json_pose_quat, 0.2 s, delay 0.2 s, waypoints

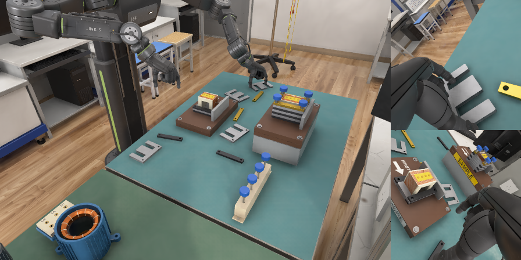R 453 -290 182, 0 0 -100, 93 37 0, 46, tips 13 -1 105, 13 80 105, 5 37 62, -8 34 55, -18 33 50. L 616 179 17, 13 -9 -99, -59 -81 0, 46, tips 12 1 104, 13 -79 105, 5 -37 62, -9 -34 55, -18 -33 50. Base. Camera 1008 -978 617, -44 68 -58, 85 52 -3
{"right": {"position": [0.453, -0.290, 0.182], "rotation": [0.001, -0.560, -0.828, 0.001], "gripper": 0.046, "thumb": [0.013, -0.001, 0.105], "index": [0.013, 0.080, 0.105], "middle": [0.005, 0.037, 0.062], "ring": [-0.008, 0.034, 0.055], "little": [-0.018, 0.033, 0.050]}, "left": {"position": [0.616, 0.179, 0.017], "rotation": [0.022, 0.948, -0.309, 0.074], "gripper": 0.046, "thumb": [0.012, 0.001, 0.104], "index": [0.013, -0.079, 0.105], "middle": [0.005, -0.037, 0.062], "ring": [-0.009, -0.034, 0.055], "little": [-0.018, -0.033, 0.050]}, "base": [0.000, 0.000, 0.000]}

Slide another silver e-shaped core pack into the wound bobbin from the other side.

{"right": {"position": [0.453, -0.290, 0.181], "gripper": 0.047, "middle": [0.005, 0.037, 0.061], "ring": [-0.008, 0.033, 0.055]}, "left": {"position": [0.616, 0.179, 0.010], "rotation": [0.022, 0.948, -0.309, 0.075], "gripper": 0.047, "index": [0.013, -0.080, 0.105], "middle": [0.005, -0.036, 0.062], "little": [-0.017, -0.033, 0.049]}}
